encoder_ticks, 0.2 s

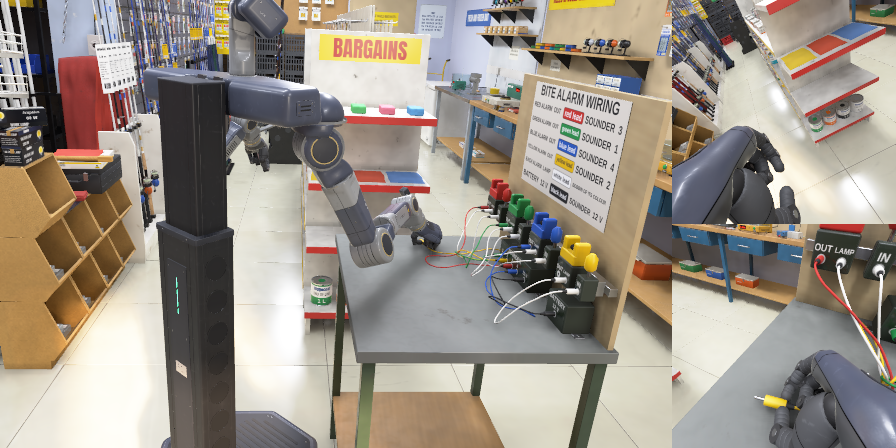R joints 31 32 -52 71 3 -50 75, 646 -184 0, 32 39 -87, 77 -63 0, 1, tips 18 34 106, 19 56 108, 7 44 68, -10 40 60, -21 39 54. L joints 73 33 -57 126 18 -103 50, 426 340 182, 18 -18 -97, -71 -71 0, 8, tips 17 -30 106, 18 -64 108, 6 -44 74, -10 -40 66, -21 -39 59. Torso joints 627. Base. Camera -849 -1063 661, 72 61 -33, 66 -75 5
2395,2410,1461,2852,2081,1482,2896,1,18,34,106,19,56,108,7,44,68,-10,40,60,-21,39,54,2884,2423,1398,3479,2255,880,2614,8,17,-30,106,18,-64,108,6,-44,74,-10,-40,66,-21,-39,59,627,0,0,2048

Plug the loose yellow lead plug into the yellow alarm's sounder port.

2397,2417,1466,2873,2089,1458,2888,0,18,36,105,20,53,107,7,44,66,-10,40,58,-21,40,53,2884,2423,1398,3480,2255,880,2614,8,17,-31,106,17,-64,107,6,-44,73,-10,-40,66,-21,-39,59,627,0,0,2048
